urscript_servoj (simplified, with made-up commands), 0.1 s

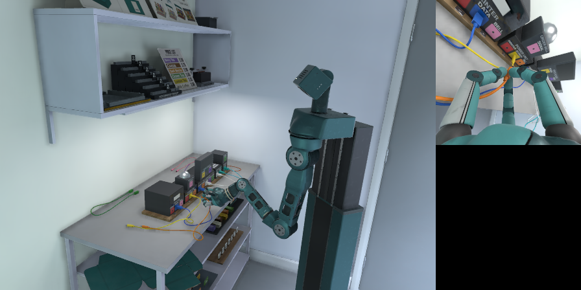R joints 63 1 123 33 -80 49, 343 -404 925, 38 -84 -39, -71 -53 46, 6, tips 0 -12 151, 9 5 151, -10 6 151. Torso joints 635. Base. Camera 843 978 1671, -36 -88 -30, -93 36 4
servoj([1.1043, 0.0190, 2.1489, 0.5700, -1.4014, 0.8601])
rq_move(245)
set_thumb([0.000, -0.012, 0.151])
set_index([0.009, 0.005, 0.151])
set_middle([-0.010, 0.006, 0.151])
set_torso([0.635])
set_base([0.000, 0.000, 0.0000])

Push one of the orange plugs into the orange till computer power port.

servoj([1.2342, 0.0250, 2.1369, 0.6079, -1.4285, 0.8161])
rq_move(255)
set_thumb([0.000, 0.002, 0.143])
set_index([-0.008, -0.005, 0.139])
set_middle([0.009, -0.006, 0.138])
set_base([0.000, 0.000, -0.0003])
